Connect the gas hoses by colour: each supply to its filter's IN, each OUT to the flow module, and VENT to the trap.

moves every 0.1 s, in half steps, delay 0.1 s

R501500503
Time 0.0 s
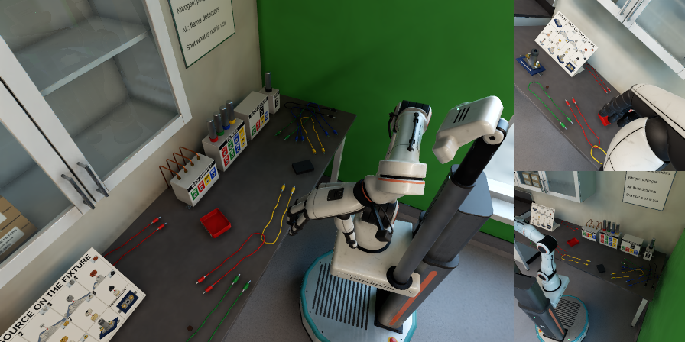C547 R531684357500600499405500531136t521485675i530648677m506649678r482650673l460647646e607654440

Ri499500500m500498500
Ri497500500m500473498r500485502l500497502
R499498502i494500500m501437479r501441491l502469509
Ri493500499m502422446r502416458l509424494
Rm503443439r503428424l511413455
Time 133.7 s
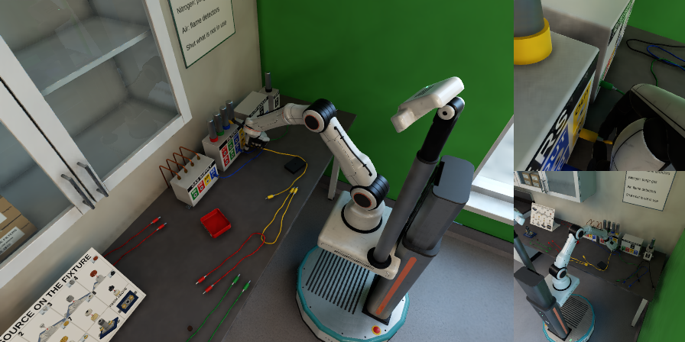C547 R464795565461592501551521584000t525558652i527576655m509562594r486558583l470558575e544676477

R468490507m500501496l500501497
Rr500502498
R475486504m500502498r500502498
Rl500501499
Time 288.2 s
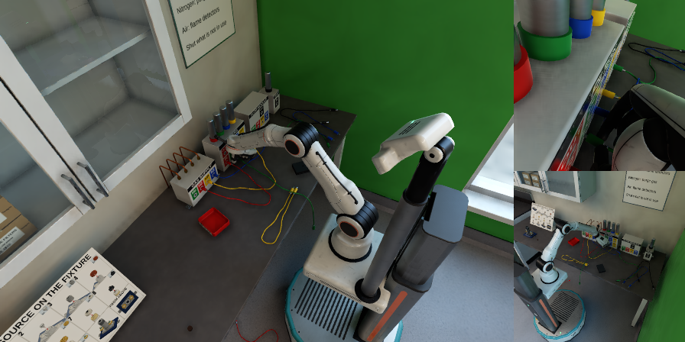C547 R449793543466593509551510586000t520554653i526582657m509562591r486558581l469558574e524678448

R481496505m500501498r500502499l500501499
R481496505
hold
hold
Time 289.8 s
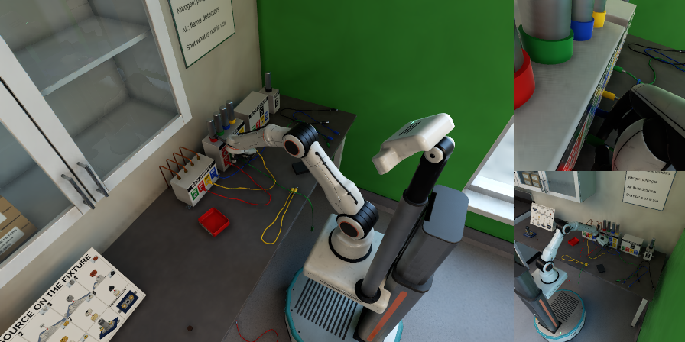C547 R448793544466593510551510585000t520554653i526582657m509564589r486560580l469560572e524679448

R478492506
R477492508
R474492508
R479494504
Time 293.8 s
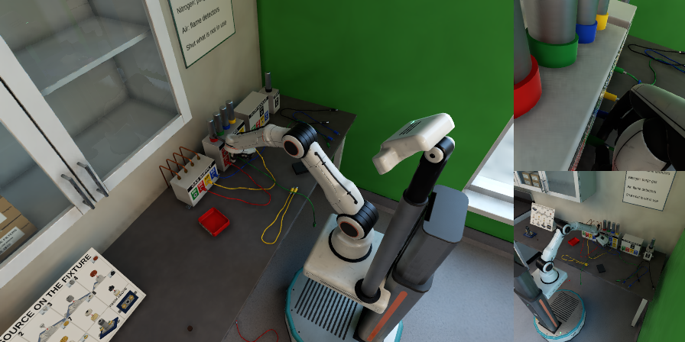C547 R448793544466594510552509585000t519554652i526582657m509564589r486560580l469560572e523680449

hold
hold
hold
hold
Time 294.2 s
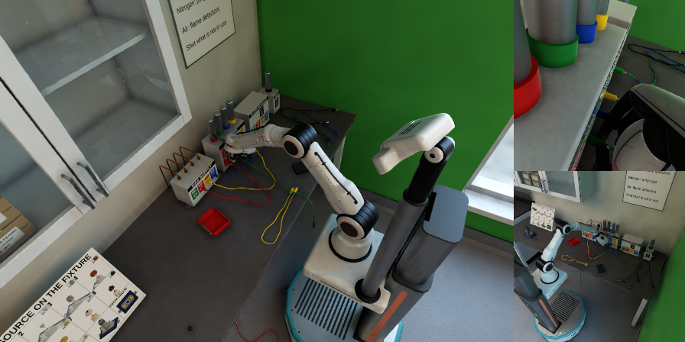C547 R448793544466594510552509585000t519554652i526582657m509564589r486560580l469560572e523680449

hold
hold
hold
R502500497t505517491i504480489
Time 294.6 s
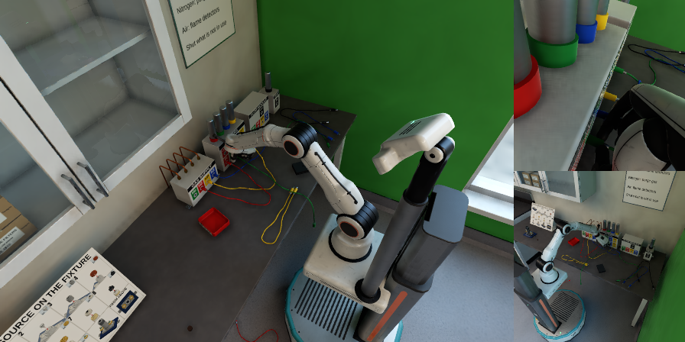C547 R448793544466594510552509585000t519554652i526582657m509564589r486560580l469560572e523680449

R522506490t500502499i500497499
R523508488t499499500i500501500
R517502491t499498500i499502500
R509472492t499497500i500503500
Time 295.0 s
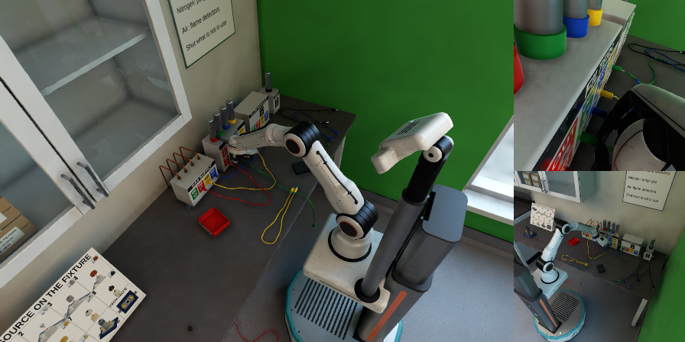C547 R450794543466593510550509586000t520554653i526581657m509564589r486560580l469560572e525677448

R516444488498498499500t501495500i499505500m500499503r500499502l500499502
R542432475496486495500t503494501i499505500m500499508r500499505l501497504
R567438462493472492500t503494502i499504500m500500510r500499505l501497508
R574460459491458488500t503496502m500500509r500498509l501499505
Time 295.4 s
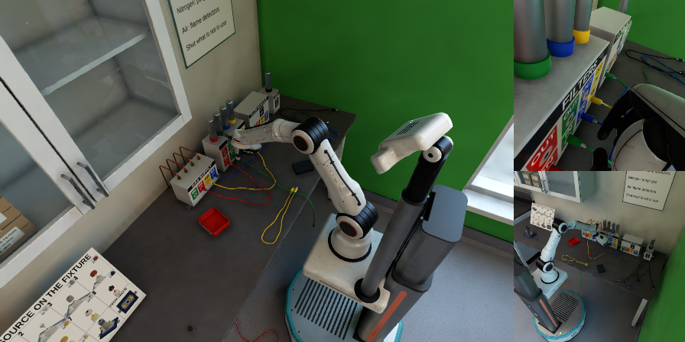C547 R459781538468595504541510591006t522547654i525588657m509562596r486559584l469557577e535667441

R571480460488448484500t502498501m499500508l500499503
R566496464489446482500m499500503r500499507l500500502
R560500467491448483500t501500500m500500503r500500503l500500502
R553500468490452485500m500500503r500500503l501500502
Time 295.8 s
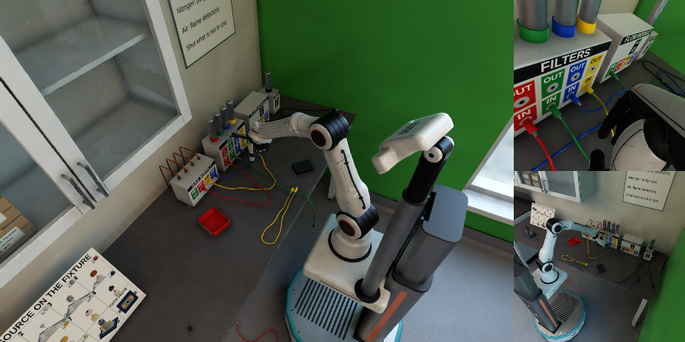C547 R475779529482598488505513599009t524545655i525589657m509562602r486557592l469556581e547660436

R549500470491454488500m500500503l501500502
R547500469492454491500m500500502l501500502
R545500470491454492500l500500502
R542500471491456492500m500500501l500499502
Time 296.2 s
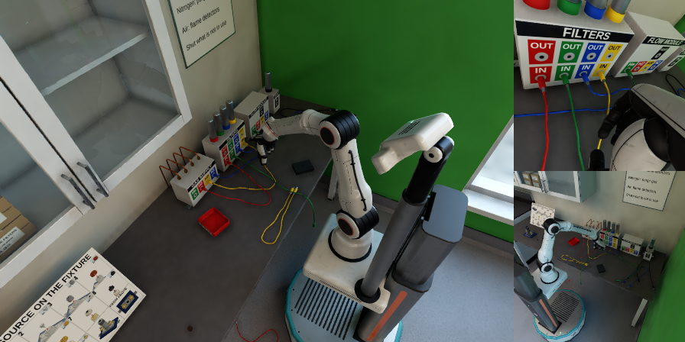C547 R486779522496598478472520594009t524545655i525589657m509562605r486557594l470556583e553657434

R542500471488456493500
R541502468488454493500
R541500468488452493500
R541500468487450495500
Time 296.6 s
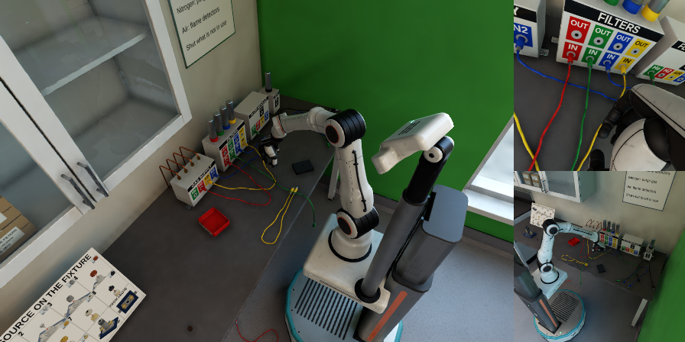C547 R495779516508596473447527580009t524545655i525589657m509562605r486557594l469555584e556656434

R542500466487446499500
R541502468486444501500
R539502467486444501500
R536502470485446503500
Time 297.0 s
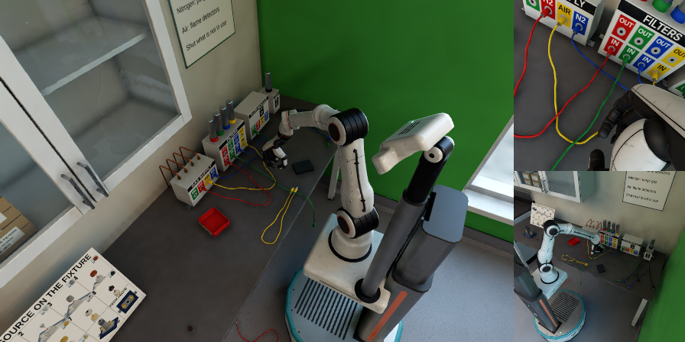C547 R505779510521593471420533549009t524545655i525589657m509562605r486557594l469555584e559656436

R533502470484448505500
R531502474483450506500
R529502473481450505500
R529504473481450505500
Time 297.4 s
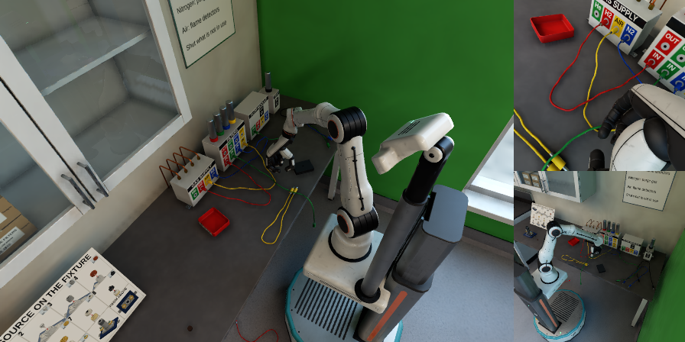C547 R513780503530591472406532506009t524545655i525589657m509562605r486557594l469555584e559659442

R527502472482448504500
R527502472484446505500
R526502471484446505500
R529502468484444507500
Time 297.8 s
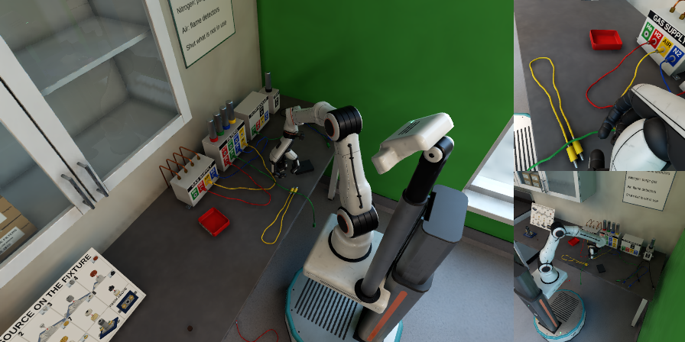C547 R520780497536590476410526464009t524545655i525589657m509562605r486557594l469555584e557662447

R528502467485444510500
R528502467488444514500
R526504466487444515500
R526516466484444516500
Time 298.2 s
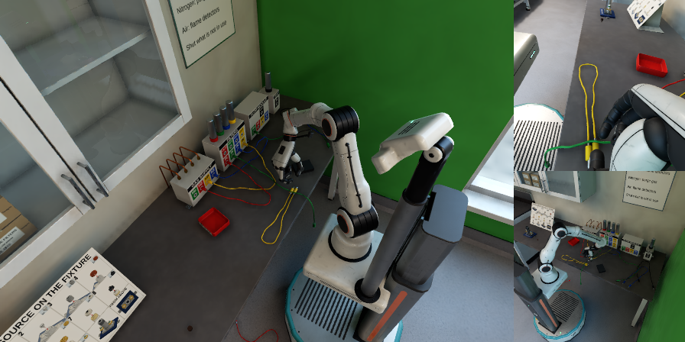C547 R525781492535592483428515432009t524545655i525589657m509562605r486557594l469555584e556663449

R527534469484446516500
R520548477488462509500
R511554485492478502500
R504538493496492500500
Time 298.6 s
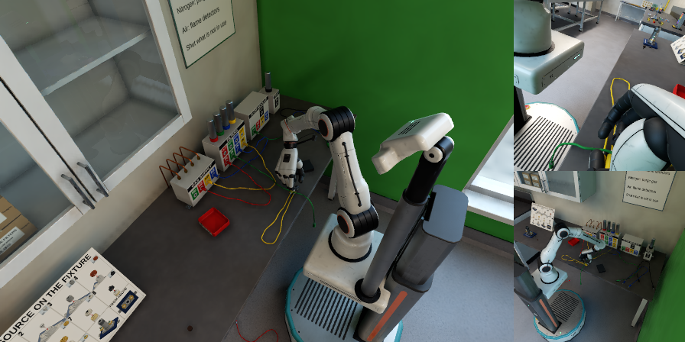C547 R529789486530594486454501411009t524545655i525589657m509562605r486557594l469555584e554666452

R502514497498498499500
R499500497
hold
hold
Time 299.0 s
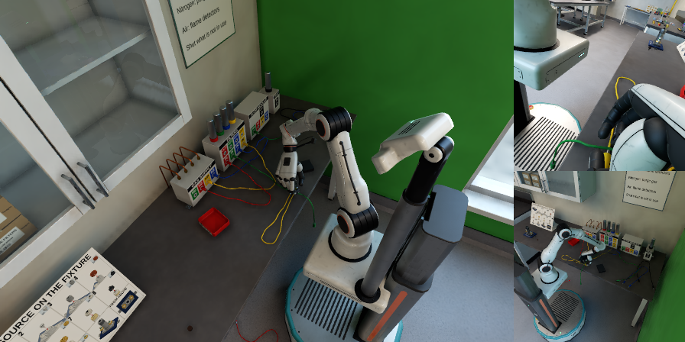C547 R530792486531594485456500410009t524545655i525589657m509562605r486557594l469555584e552668455

R507506488500498500500
R517516475500496500500
R519526471500496500500
R514534476
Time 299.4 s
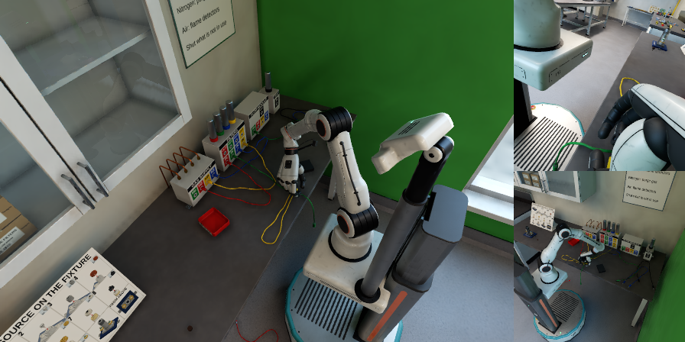C547 R532795483531594485458500409009t524545655i525589657m509562605r486557594l469555584e552668454

R508538486500498500500
R501534494
R498522499
hold
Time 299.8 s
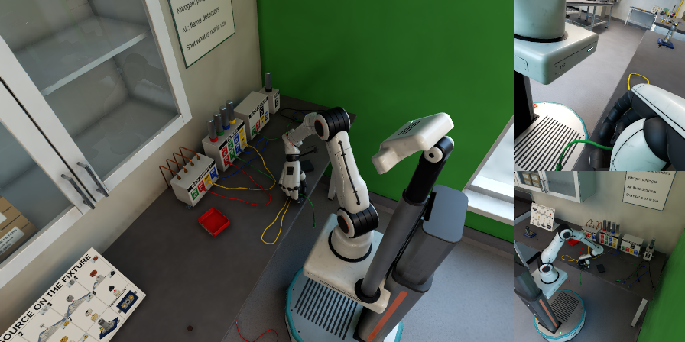C547 R534802480531594485459500409008t524545654i525588657m509562605r486557594l469555584e551669456

hold
R499502497t500503500i501496500
Rt500504500i501495500
hold
Rt499503500i500495500
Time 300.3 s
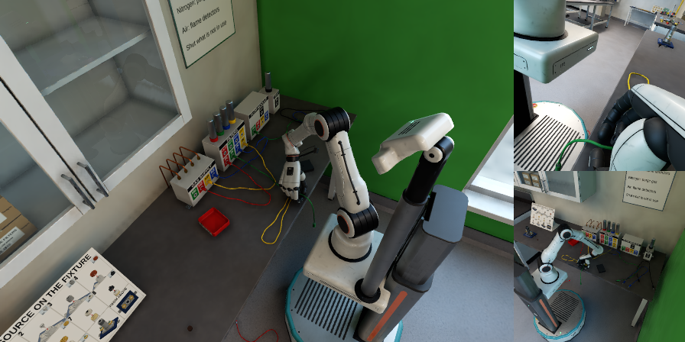C547 R533802480531594486459500409004t525548654i526585656m509562605r486557594l469555584e551670457

Ri500496500
Rt499502500i500496500
Rt499503501i500495501
hold
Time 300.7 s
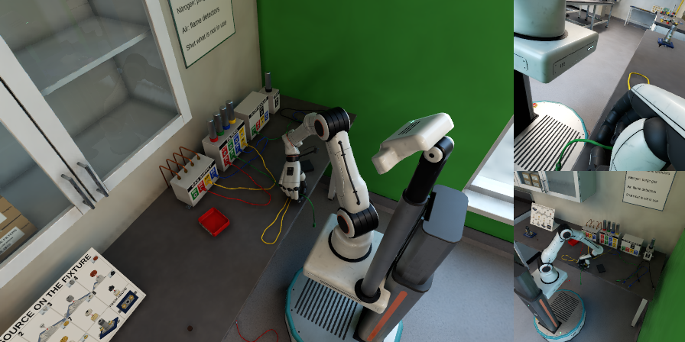C547 R533802480531594486459500409000t525550654i526580656m509562605r486557594l469555584e551670457

Rt500504500i501495500
Rt500504500i501495499
Rt500504500i501495499
Ri500495499
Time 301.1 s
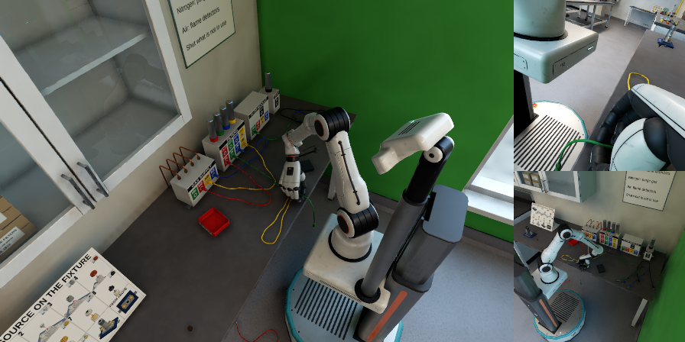C547 R533802480531594486459500409000t525553654i527576657m509562605r486557594l469555584e551670457

Rt500502499i500497498
Rt502516492i503484490m500500497r500501497l501500498
Rt504528484i506474481m500499495r500500496l501501496
Rt505533479i507469476r500500496
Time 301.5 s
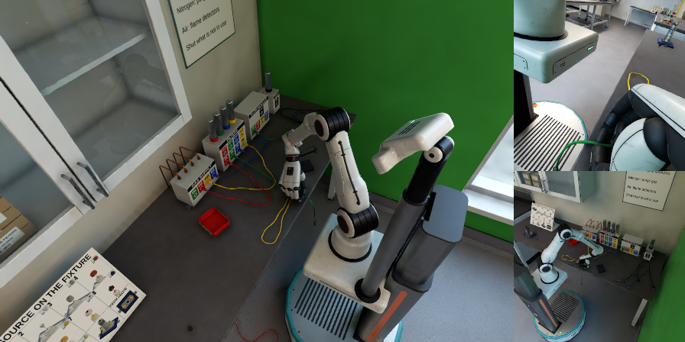C547 R533802480531594486459500409000t525554654i527575656m509562605r486557593l470555584e551670457

Rt504530481i506472479m500500495r500500496l501501496
Rt503526484i505476483m500500495r500500496l501501496
Rt502523488i504479487r500500496
Rt502519490i504483490m500500496r499501496l500501497
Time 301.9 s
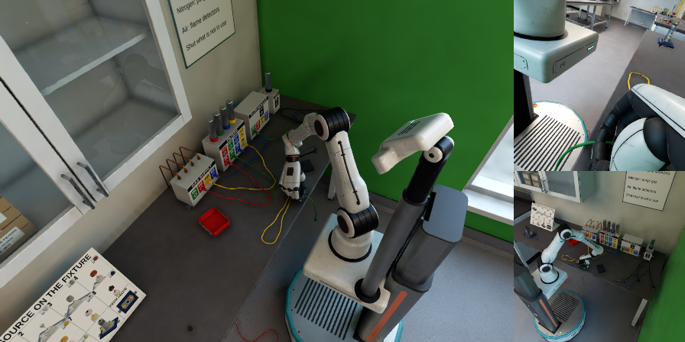C547 R533803480531594486459500409000t526557653i527571654m509561598r486557588l470557579e551670457

Rt501515492i503486492m500500496r499501496l500501497
Rt501516492i503485491m500500496r500501496l500501497
Rt501515493i503486492m500500496r500501496l500501497
Rt501516492i503485491m500501497r500501497l500501497
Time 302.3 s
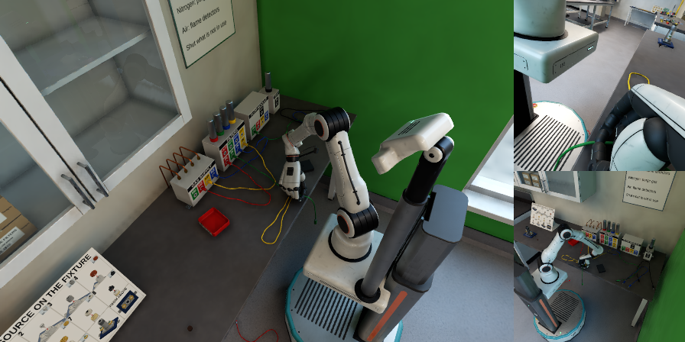C547 R533803480531594486459500409000t525557654i527572655m509561593r486558583l470558575e551670457

Rt502519490i504482489r499502498
Rt502521488i504480487m500502498
Rt503523487i505478485r499502499
Rt504526484i506476482r500502499
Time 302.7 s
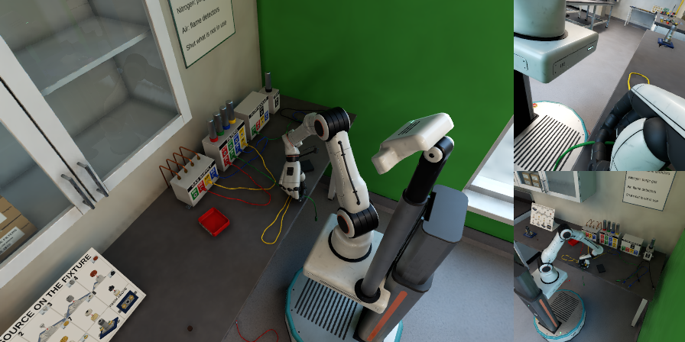C547 R533802480531594486459500409000t525557654i527572656m509563589r486560580l469559572e551670457

Rt504528483i506474481
Rt504530481i506473479
Rt505531480i507472478
Rt505532479i507470477
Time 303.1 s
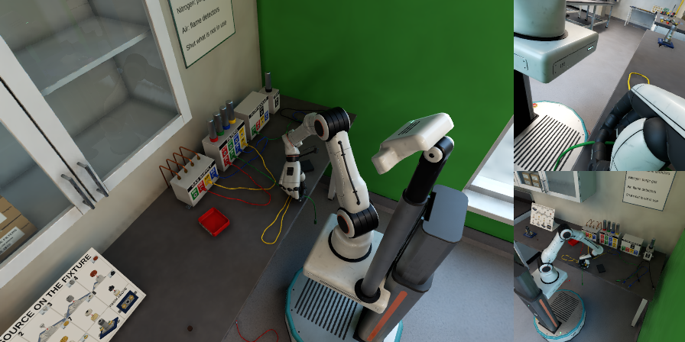C547 R533802480531594486459500409000t525557654i527572656m509564589r486561579l469559572e551670457

hold
hold
hold
hold
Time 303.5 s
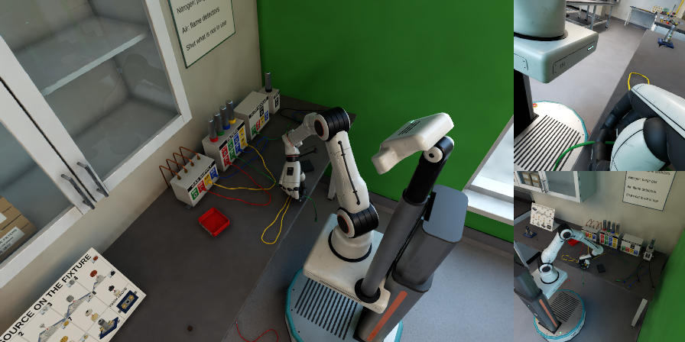C547 R533802480531594486459500409000t525557654i527572656m509564589r486561579l469559572e551670457

hold
hold
hold
hold
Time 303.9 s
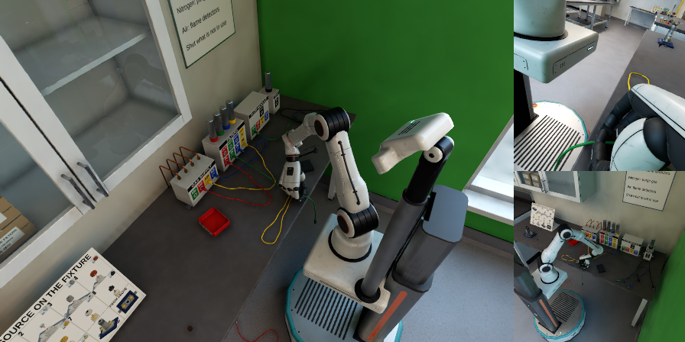C547 R533802480531594486459500409000t525557654i527572656m509564589r486561579l469559572e551670457

hold
hold
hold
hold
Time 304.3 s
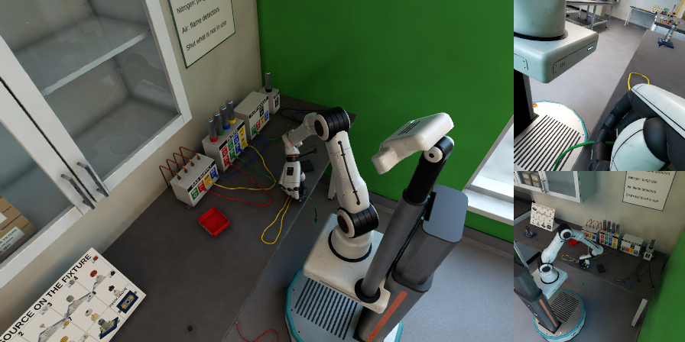C547 R533802480531594486459500409000t525557654i527572656m509564589r486561579l469559572e551670457

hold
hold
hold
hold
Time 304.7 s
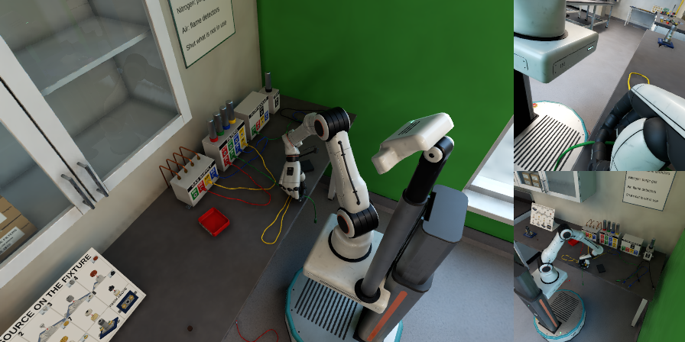C547 R533802480531594486459500409000t525557654i527572656m509564589r486561579l469559572e551670457

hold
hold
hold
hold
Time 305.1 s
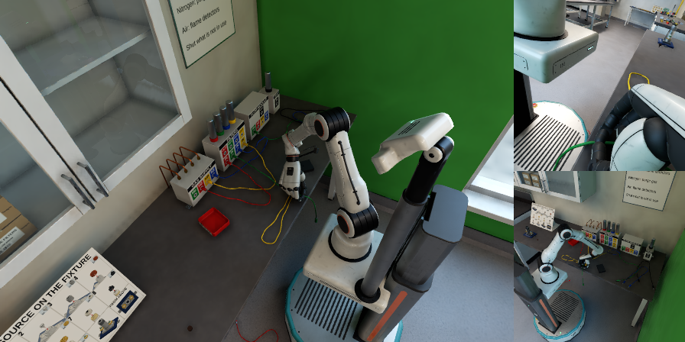C547 R533802480531594486459500409000t525557654i527572656m509564589r486561579l469559572e551670457

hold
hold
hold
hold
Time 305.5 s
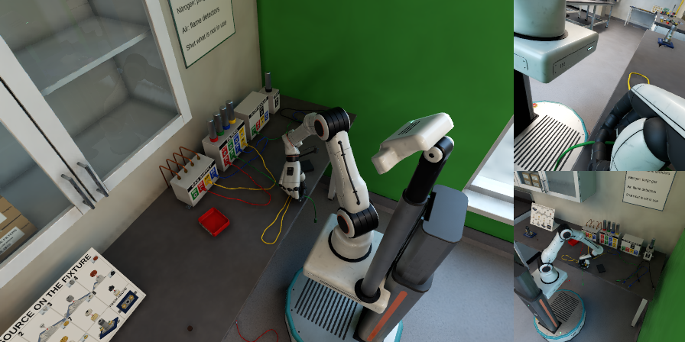C547 R533802480531594486459500409000t525557654i527572656m509564589r486561579l469559572e551670457

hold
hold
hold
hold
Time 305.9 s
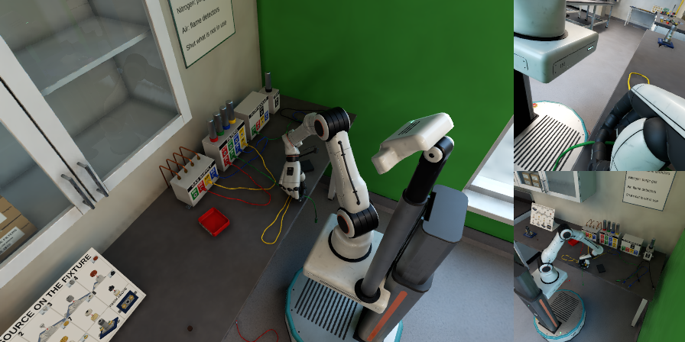C547 R533802480531594486459500409000t525557654i527572656m509564589r486561579l469559572e551670457

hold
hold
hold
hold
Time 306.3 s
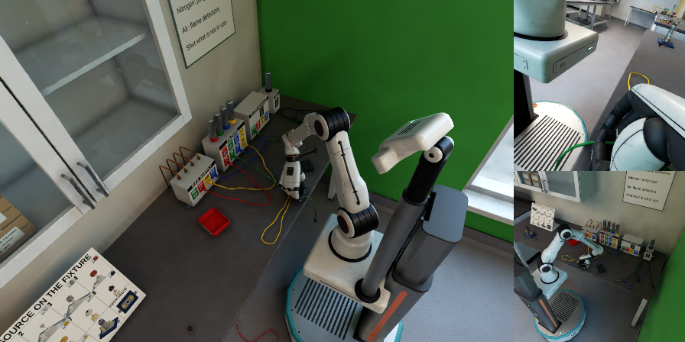C547 R533802480531594486459500409000t525557654i527572656m509564589r486561579l469559572e551670457

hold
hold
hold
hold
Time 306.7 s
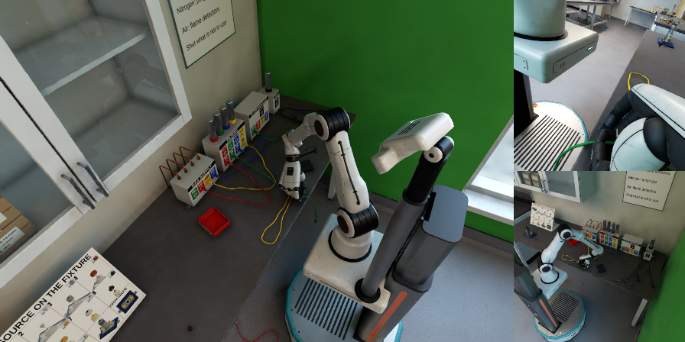C547 R533802480531594486459500409000t525557654i527572656m509564589r486561579l469559572e551670457

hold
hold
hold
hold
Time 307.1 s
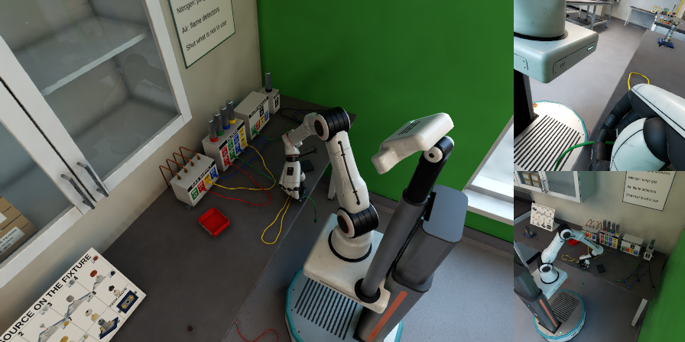C547 R533802480531594486459500409000t525557654i527572656m509564589r486561579l469559572e551670457

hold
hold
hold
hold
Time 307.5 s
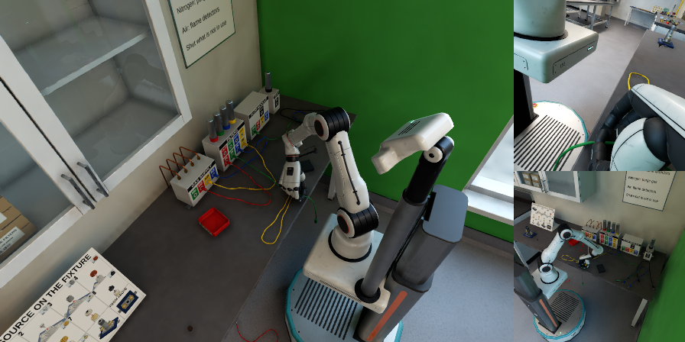C547 R533802480531594486459500409000t525557654i527572656m509564589r486561579l469559572e551670457

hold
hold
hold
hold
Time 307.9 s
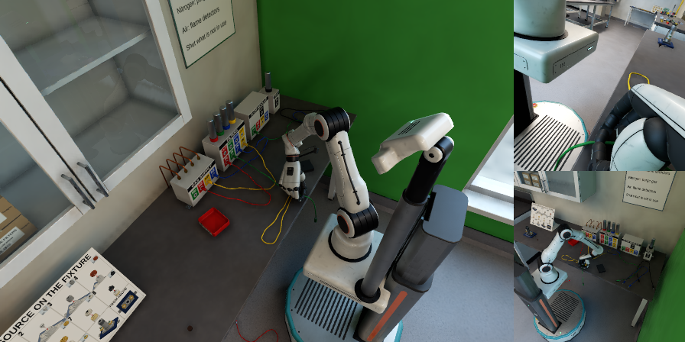C547 R533802480531594486459500409000t525557654i527572656m509564589r486561579l469559572e551670457

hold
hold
R498476499
R496454500
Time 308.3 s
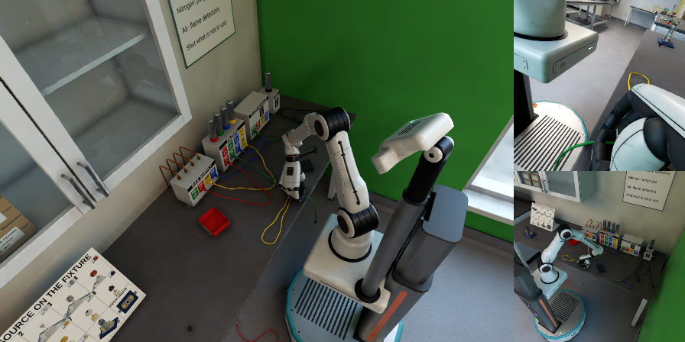C547 R534802480531594486459500409000t525557654i527572656m509564589r486561579l469559572e552669456

R496464500t504529482i506473480m500501499r499501499
R498488499t504527484i506475482
Rt504530481i506473479
Rt505532478i507470476m500500501
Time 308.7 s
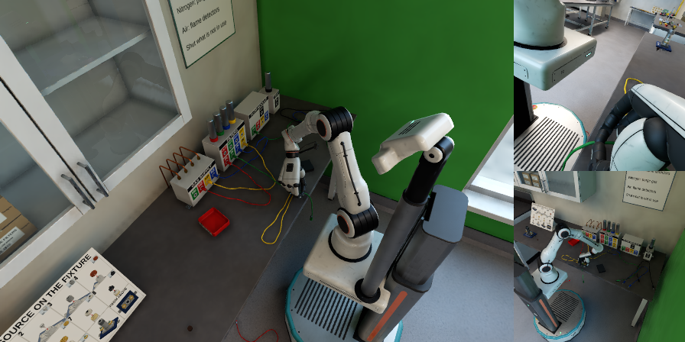C547 R533796481531594486459500409000t525557654i527572656m509565588r485562579l469559572e552667453

hold
hold
hold
hold
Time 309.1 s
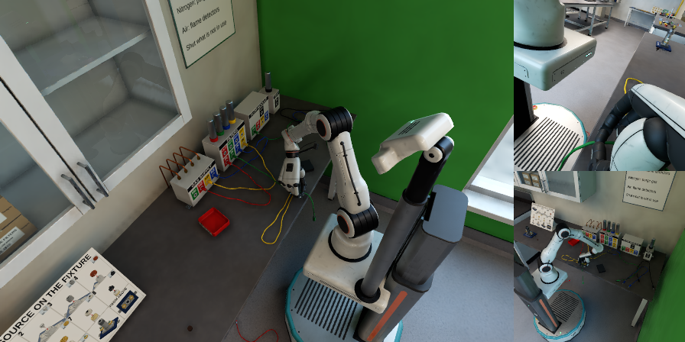C547 R533796481531594486459500409000t525557654i527572656m509564589r485562579l469559572e552667454

hold
hold
hold
hold
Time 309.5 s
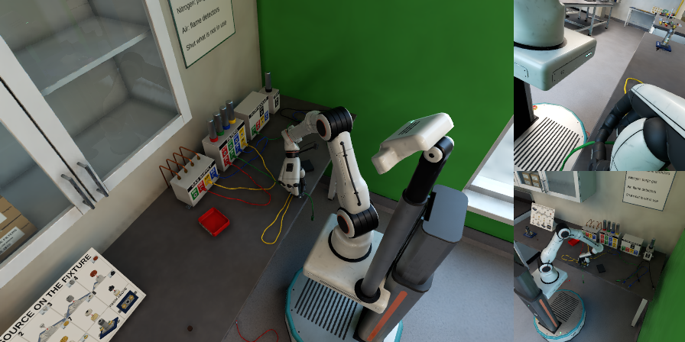C547 R533796481531594486459500409000t525557654i527572656m509564589r485562579l469559572e552667454

hold
hold
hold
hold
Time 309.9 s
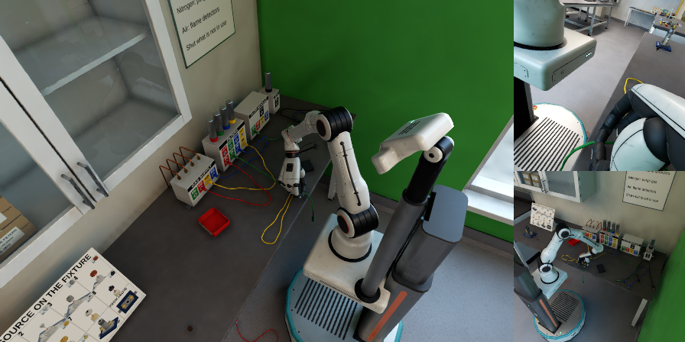C547 R533796481531594486459500409000t525557654i527572656m509564589r485562579l469559572e552667454

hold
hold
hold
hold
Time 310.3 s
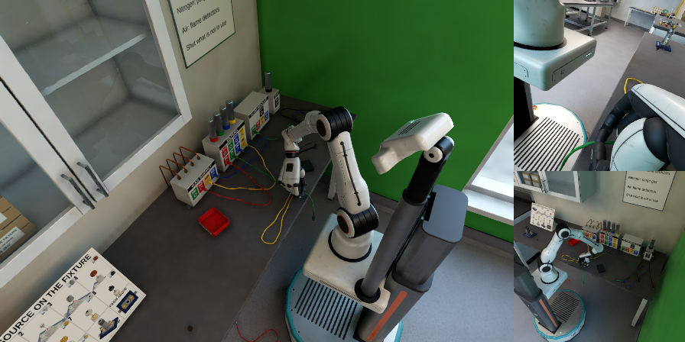C547 R533796481531594486459500409000t525557654i527572656m509564589r485562579l469559572e552667454

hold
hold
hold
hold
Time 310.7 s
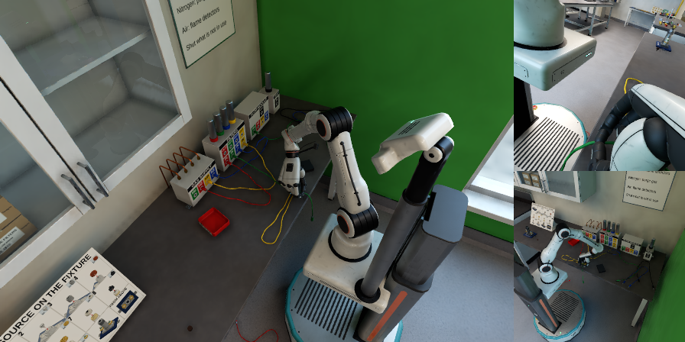C547 R533796481531594486459500409000t525557654i527572656m509564589r485562579l469559572e552667454

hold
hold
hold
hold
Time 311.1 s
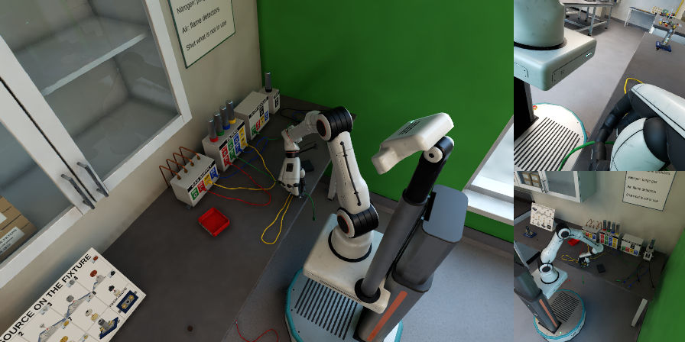C547 R533796481531594486459500409000t525557654i527572656m509564589r485562579l469559572e552667454

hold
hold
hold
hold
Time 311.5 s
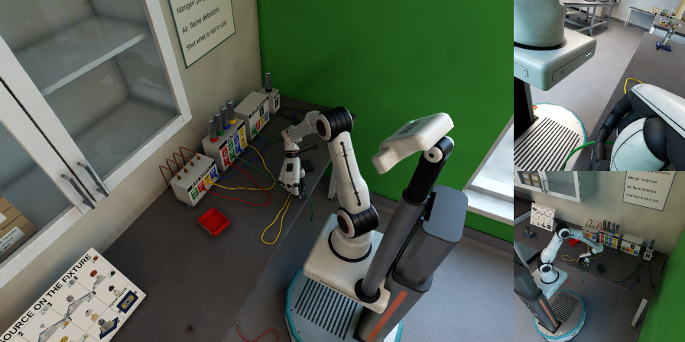C547 R533796481531594486459500409000t525557654i527572656m509564589r485562579l469559572e552667454

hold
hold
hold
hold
